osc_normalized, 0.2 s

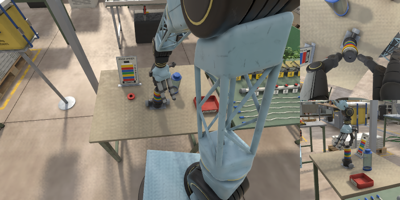R 562 195 195, 0 0 -100, -85 -52 0, 45, tips 0 -35 176, 30 123 159, 0 33 178, -30 123 159. Camera 12 209 828, 58 4 -82, 7 -100 0

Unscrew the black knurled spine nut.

[-0.001, -0.002, 0.006, 0.000, 0.000, -0.248, 0.42, 0.000, 0.000, 0.000, 0.000, 0.000, 0.000, 0.000, 0.000, 0.000, 0.000, 0.000, 0.000]
